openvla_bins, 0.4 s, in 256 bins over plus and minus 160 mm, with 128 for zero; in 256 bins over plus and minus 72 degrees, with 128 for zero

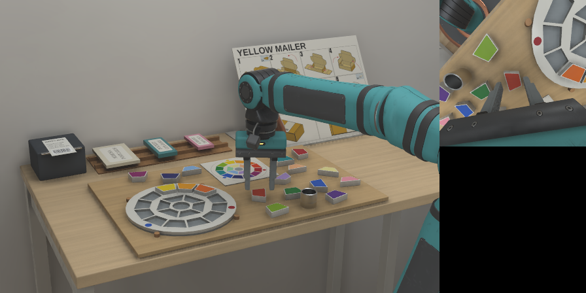R 91 85 1507, 0 93 36, -100 -1 2, 44. Camera 667, 0 -93 -36

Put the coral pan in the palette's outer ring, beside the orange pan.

128 138 133 128 128 128 101
